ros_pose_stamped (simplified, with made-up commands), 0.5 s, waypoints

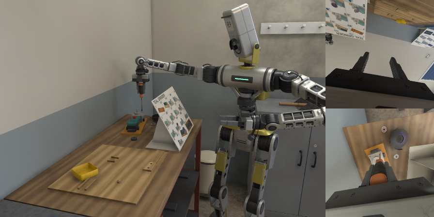R 176 -684 216, -1 -1 -100, -47 88 -1, 29. L 409 46 215, 50 -87 0, 87 50 0, 60. Base. Camera 1433 539 584, -74 -61 -27, -63 77 -1
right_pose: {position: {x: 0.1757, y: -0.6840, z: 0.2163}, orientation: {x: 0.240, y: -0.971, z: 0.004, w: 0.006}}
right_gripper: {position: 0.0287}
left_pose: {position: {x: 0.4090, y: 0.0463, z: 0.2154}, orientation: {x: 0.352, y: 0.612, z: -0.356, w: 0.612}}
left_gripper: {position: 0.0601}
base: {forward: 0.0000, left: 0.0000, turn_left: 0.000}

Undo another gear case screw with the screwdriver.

right_pose: {position: {x: 0.1751, y: -0.6839, z: 0.2064}, orientation: {x: 0.297, y: -0.955, z: 0.000, w: 0.006}}
right_gripper: {position: 0.0000}
left_pose: {position: {x: 0.4090, y: 0.0464, z: 0.2157}, orientation: {x: 0.352, y: 0.612, z: -0.357, w: 0.612}}
